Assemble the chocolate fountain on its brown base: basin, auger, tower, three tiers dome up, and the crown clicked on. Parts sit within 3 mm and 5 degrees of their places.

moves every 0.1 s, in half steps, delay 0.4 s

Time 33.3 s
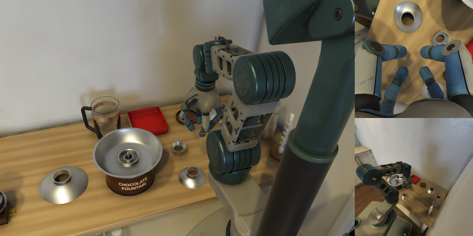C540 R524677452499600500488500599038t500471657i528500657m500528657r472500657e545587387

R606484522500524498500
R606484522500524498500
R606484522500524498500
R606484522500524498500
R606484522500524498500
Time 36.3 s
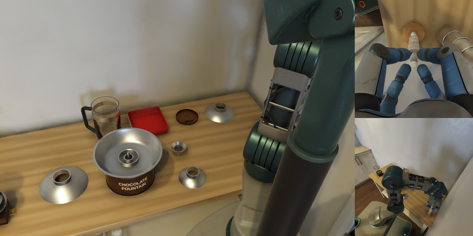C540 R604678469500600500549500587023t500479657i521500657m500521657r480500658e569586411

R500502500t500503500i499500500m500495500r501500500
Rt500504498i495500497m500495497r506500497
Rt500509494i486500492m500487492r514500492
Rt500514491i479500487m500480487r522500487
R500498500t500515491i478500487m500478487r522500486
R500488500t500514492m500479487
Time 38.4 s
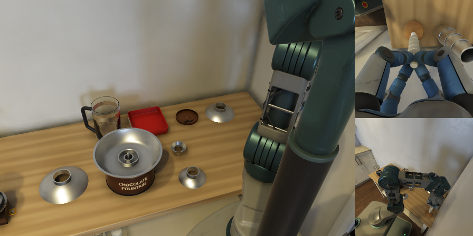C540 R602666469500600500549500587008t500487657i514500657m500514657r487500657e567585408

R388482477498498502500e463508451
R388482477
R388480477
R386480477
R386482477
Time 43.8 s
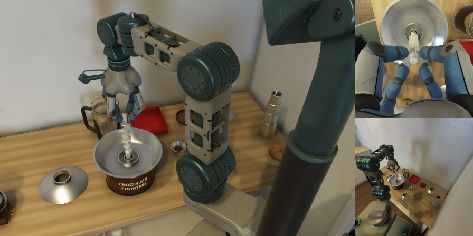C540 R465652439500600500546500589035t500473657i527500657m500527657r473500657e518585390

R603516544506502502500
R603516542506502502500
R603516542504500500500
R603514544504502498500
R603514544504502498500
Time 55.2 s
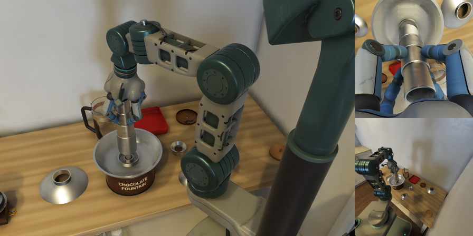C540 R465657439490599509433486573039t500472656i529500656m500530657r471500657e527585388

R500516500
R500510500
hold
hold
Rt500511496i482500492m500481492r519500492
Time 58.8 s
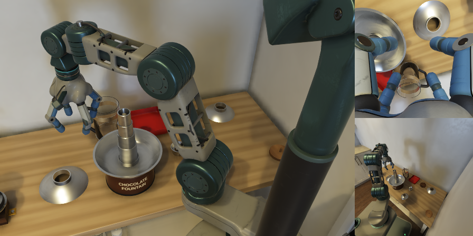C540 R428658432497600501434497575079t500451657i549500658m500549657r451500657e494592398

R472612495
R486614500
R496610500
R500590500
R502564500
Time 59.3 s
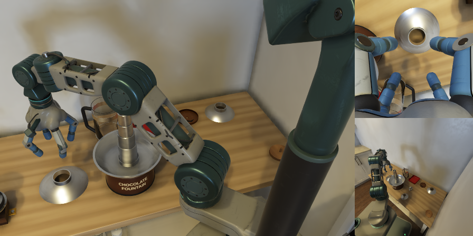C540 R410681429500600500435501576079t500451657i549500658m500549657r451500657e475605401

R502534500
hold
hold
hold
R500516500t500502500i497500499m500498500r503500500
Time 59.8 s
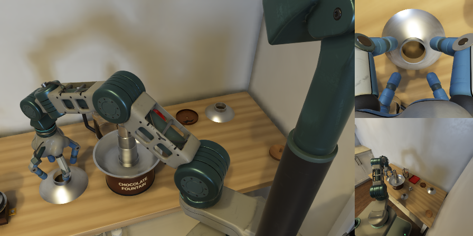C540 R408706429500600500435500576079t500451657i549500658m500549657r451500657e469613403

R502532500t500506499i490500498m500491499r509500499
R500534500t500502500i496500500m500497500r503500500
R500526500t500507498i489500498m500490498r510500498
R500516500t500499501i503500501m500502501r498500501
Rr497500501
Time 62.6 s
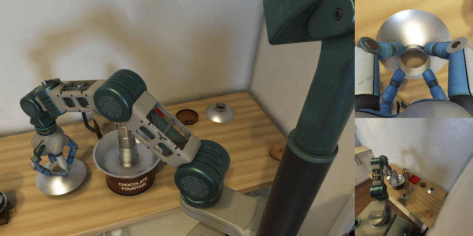C540 R408703429499600500435500576054t500464657i537500657m500537657r463500657e470611403

R500478500
R500454500
R502426500
R502406500
R500396500
R500394500
R506394500
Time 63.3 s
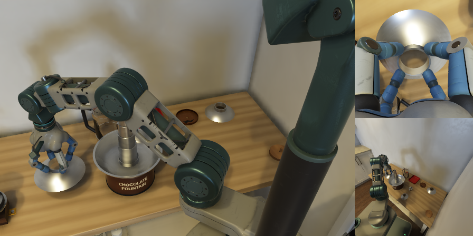C540 R408699429500600500435500576054t500464657i537500657m500537657r463500657e472610402

R516394502
R532400505
R546406507
R562418511
R576430512
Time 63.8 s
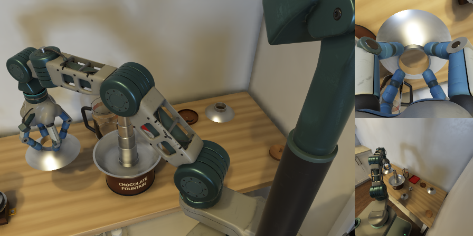C540 R409670429499600500435500576054t500464657i537500657m500537657r463500657e475605401

R588442516
R594450516
R596456516500500498500
R596458516
R598458516
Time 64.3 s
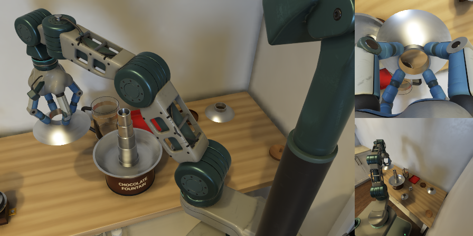C540 R422647431499600500435500576054t500464657i537500657m500537657r463500657e486597400

R598462516
R594484514
R582510514
R552530509e536494481
R522536504
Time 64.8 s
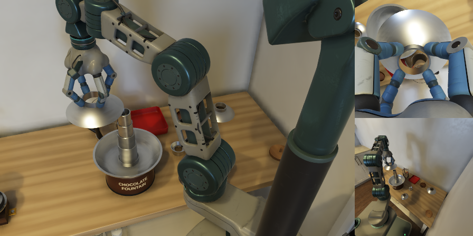C540 R447635436499600500434499576054t500464657i537500657m500537657r463500657e506588398

R504526498
hold
hold
hold
R498514500
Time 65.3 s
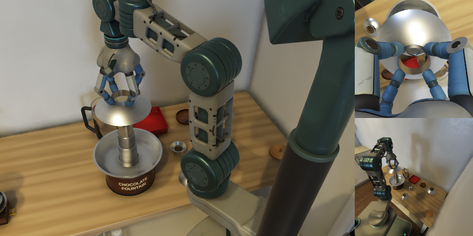C540 R464638439500600500434500576054t500464657i537500657m500537657r463500657e519585393

R498528502
R500538502
R500544500
R500554498
R500562500
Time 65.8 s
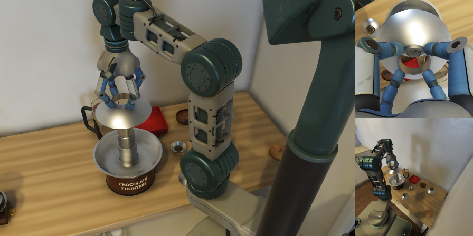C540 R464639439500600500435500576054t500464657i537500657m500537657r463500657e519585393

R500566500
R500564500
R500556500
R500544500t500511497i482501493r518501493
R502532500
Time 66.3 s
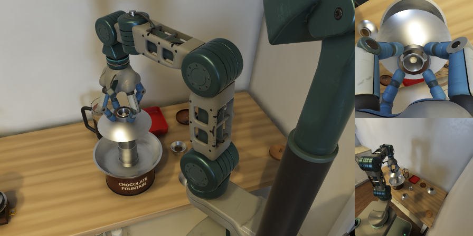C540 R464654439500600500435500576054t500464657i537500657m500537657r463500657e519585393

R502524500
R500530500
R500540500
R500536500
R500524500
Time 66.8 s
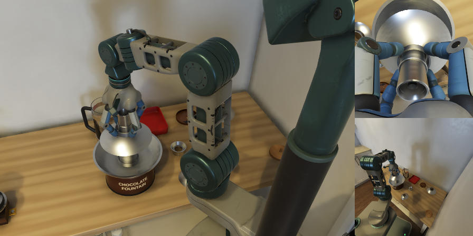C540 R464667439500600500435500576054t500464657i536500657m500537657r463500657e518585394

hold
R500502500
hold
hold
R500500500t500506498i491501497m500490497r509501497
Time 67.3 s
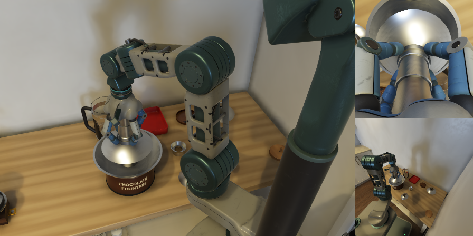C540 R464676439500600500435500576054t500464657i536500657m500537657r463500657e516586396

Rt500501500i501500500m500501500r501500500
Rt500498500i502500500m500502500r498500500
Rt500496500i504500500m500504500r496500500
Rt500491500i508500500m500508500r492500500
Rt500491500
Rt500495500m500505500
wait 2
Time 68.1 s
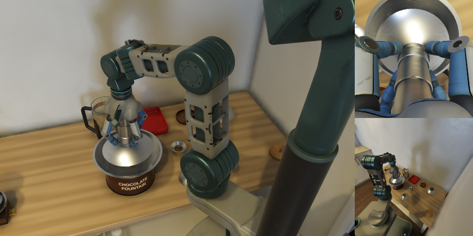C540 R464677439500600500435500576059t500461657i539500657m500540657r461500657e516586396

hold
R500478500
R500454500
R500438500
R500432500
R500430500
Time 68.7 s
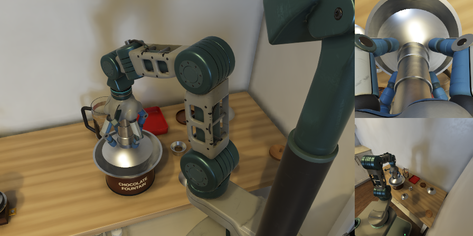C540 R464676439500600500435500576074t500454657i546500657m500546657r454500657e516586396

R500430500
R500428500
R504432504
R520450518
R537474537500502500500
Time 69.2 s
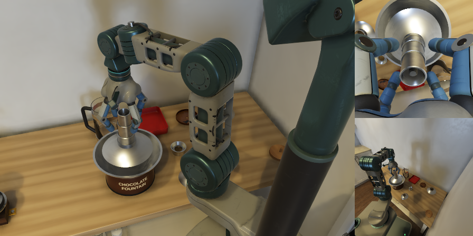C540 R464659439500600500435500576074t500454657i546500657m500546657r454500657e519585393

R553510555
R565538565500502500500
R568552572
R570552572500502500500
R574560576500504498500
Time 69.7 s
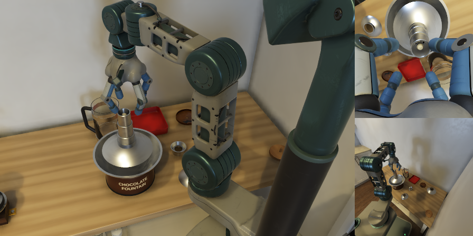C540 R469646444499600500435499576074t500454657i546500657m500546657r454500657e521585394

R576580584500506494500i484500502
R492504506498498500500t500497500i472500504m500503500r497500500 B500500500
Ri458500507
R388506429t500498500i467500502m500502500
R433508446i475500501
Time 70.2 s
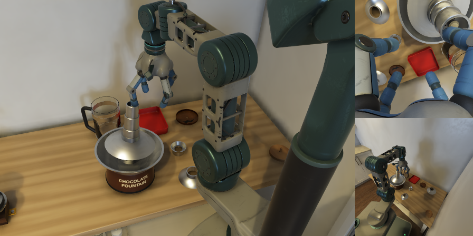C540 R490653463497600500442498582074t500454657i576500652m500546657r454500657e527585402

R461514473500472494500
R470512483
Ri491500500
R480510488i496500501
R488508494i500500501
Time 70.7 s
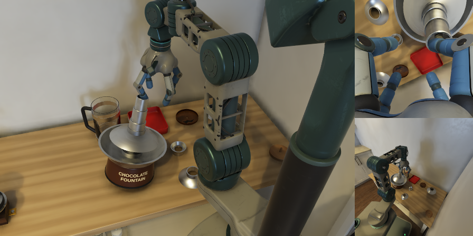C540 R488651462494600499445498583078t500451657i543500657m500549657r451500657e529585403

R492506498i502500502
R498504504i504500502
R500504504i502500501
R500504502i499500500
R498502502
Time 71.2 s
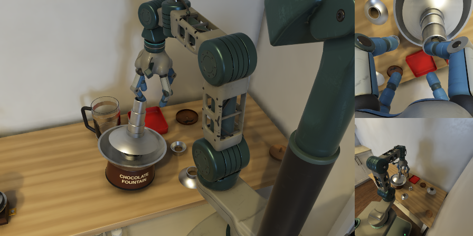C540 R484651459495600498437498577078t500451657i539500657m500549657r451500657e528585402

R498502502i491500498
Ri487500498
Ri485500498
Ri483500497
Ri482500497
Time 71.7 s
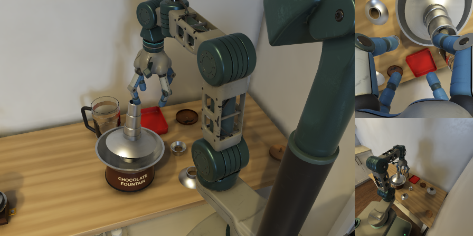C540 R484651459496600498437499577078t500451657i556500659m500549657r451500657e528585402

R498502502502502498500i482500497
R494502496i482500497
R490502492i482500497
R490502492i482500497
R490502492502502496500i482500497
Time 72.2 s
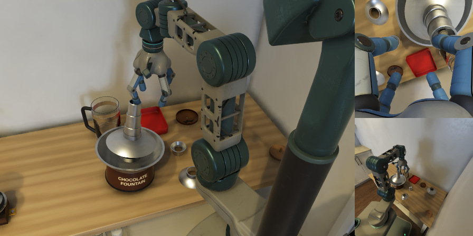C540 R484651459496600499437499577078t500451657i554500658m500549657r451500657e527585401

R490502492
R490502490i483500497
R490502492
R490502492502500498500
R490502492
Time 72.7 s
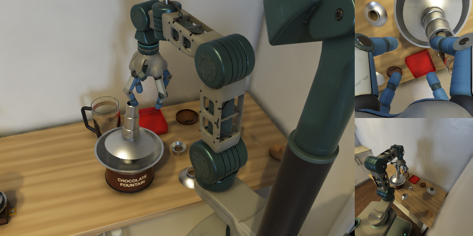C540 R481651456498600500437499578078t500451657i550500657m500549657r451500657e526585400

R490502492
R492502492500502498500
R492500492500502496500
R490500492
R488500490i487500497
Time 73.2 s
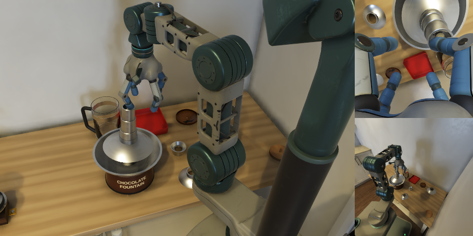C540 R478652453499600500436499577078t500451657i548500658m500549657r451500657e525585398

R488500490i491500498
R488498490502500498500i495500498
R488498488i499500499
R490500490i502500500
Ri505500501
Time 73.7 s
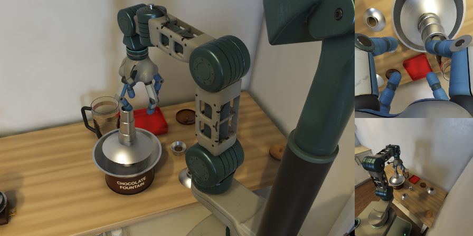C540 R475652450500600500437500578078t500451657i540500656m500549657r451500657e524585397

Ri507500502
Ri508500502
Ri507500502
R500502500i507500501
Ri506500501
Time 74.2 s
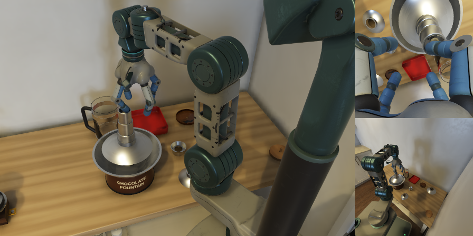C540 R473652448501600501437500578078t500451657i540500656m500549657r451500657e523585396

Ri506500501
Ri506500501
hold
Ri506500501
hold
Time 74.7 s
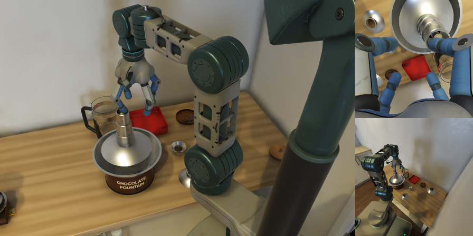C540 R473651448501600501437500578078t500451657i547500657m500549657r451500657e523585396

R498496500
R498490500i506500502
R500482500
R500474500
R500472500i497500499
R500476498i496500499
R500486498i496500499
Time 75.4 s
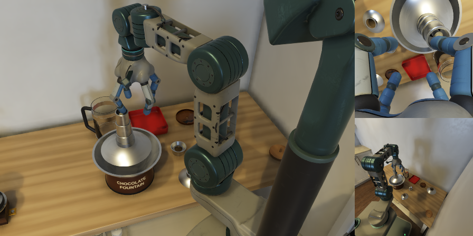C540 R473650449501600501437500578078t500451657i551500658m500549657r451500657e523585396

hold
hold
Ri499500500
R502498502
R510490510t500504499i494500499m500494499r506500499
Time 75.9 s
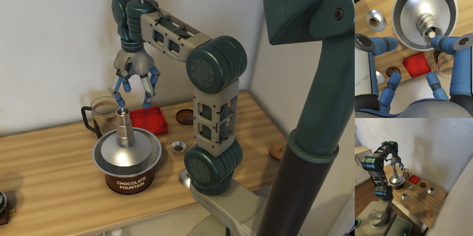C540 R473644448501600501437500578078t500451657i551500658m500549657r451500657e522585396

R521486522498502500500t500502500i497500500m500498500r502500500
R529500531t500505500i492500499m500493499r507500499
R533518535t500500501i499500500m500501500r499500500
R533528533i501500500
R535530535r498500501
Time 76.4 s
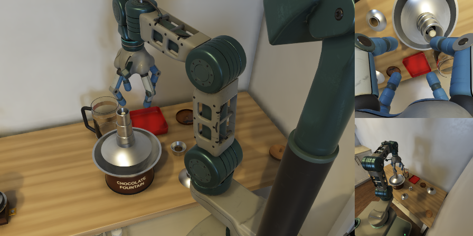C540 R474643449501600501437500578077t500452657i549500658m500548657r452500657e522585397

R549540547
R563552561500502502500
R568560570
R570560570
R570560570502502500500
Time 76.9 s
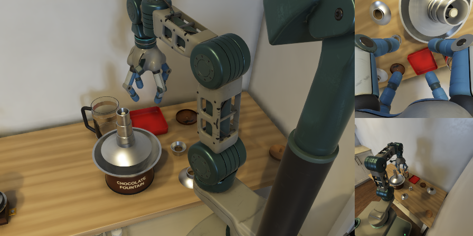C540 R482647458501600500438501578073t500454658i546500657m500546657r454500657e525585400

R570560570
R570558570
R570558570
R570558570
R568560570502502500500
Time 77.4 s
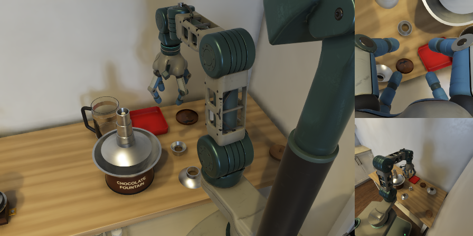C540 R500663475500600500438500579074t500454658i546500657m500546657r454500658e529586411

R568560570
R570560570
R570560572500502498500
R568560572
R568560570502502500500
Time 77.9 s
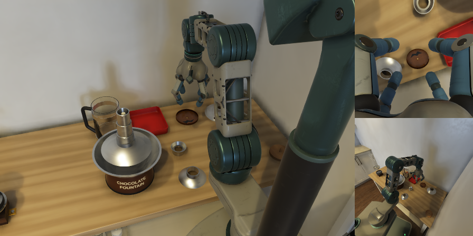C540 R518679494500600500439500579074t500454658i546500657m500546657r454500658e534591428

R568558570
R568558570
R564558567502502500500
R555546555
R539532541
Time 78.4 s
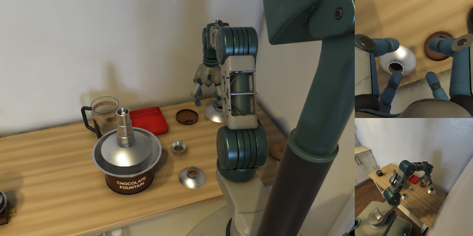C540 R535693511501600499440501580074t500454658i546500657m500546657r454500658e542602447

R517516522
R504506508
hold
hold
hold
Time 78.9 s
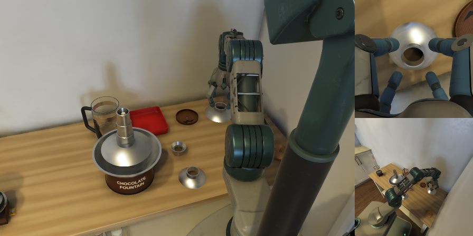C540 R551707528500600499441501581074t500454658i546500657m500546657r454500658e551618461

hold
R498516500t500502499i498500500m500499500r503500499
R498532500t500507498i490500498m500491499r510500498
R498536500t500503499i497500499m500497500r504500499
R498528500t500508499i489500498m500489498r511500498
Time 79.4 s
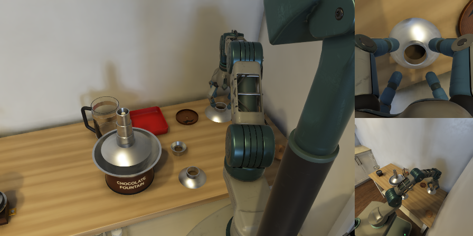C540 R553709530500600500441500581074t500454658i546500657m500546657r454500658e552619462

R500516500t500498501i503500501m500502501r497500501
hold
hold
Rt500504501i497500501m500496501r504500501
Rt500505500i496500500m500495500r504500500
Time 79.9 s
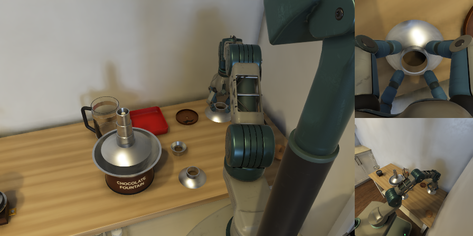C540 R552716530500600500441500581060t500461656i539500656m500539656r462500656e551622463

Rt500505500i495500500m500495500r505500500
Rt500506500i495500500m500494500r505500500
Ri495500500r505500500
Rt500505500i495500500m500495500r505500500
Rt500506500i495500500m500498500r505500500
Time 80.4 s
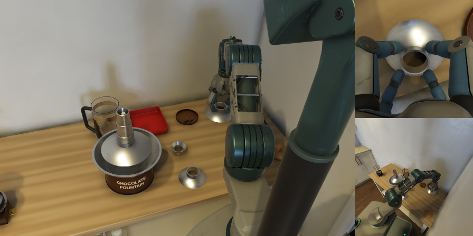C540 R552716530500600500441500581059t500461658i539500657m500539658r461500658e551622463

Rt500501500i501500500m500499500r505500500
Rt500506498i492500497m500490497r508500497
Rt500511495i483500493m500481493r516500493
R500498500t500516493i475500490m500474489r523500490
R500488500r522500490
R500474500
R500458500
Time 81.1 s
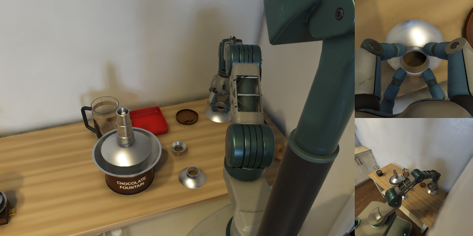C540 R552716530500600500441500581048t500467658i535500657m500534658r468500658e551622463

R500448500
R498452500
R498464500
R500482500
hold
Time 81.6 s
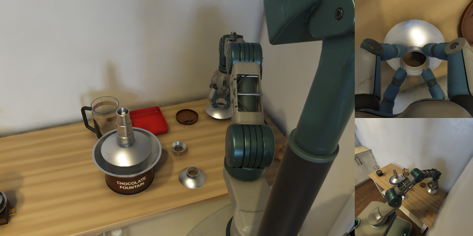C540 R552710530500600500441500581046t500468657i534500657m500533658r468500657e551620462

R500498500
hold
R498496498
R494478494
R486458486
R469448469
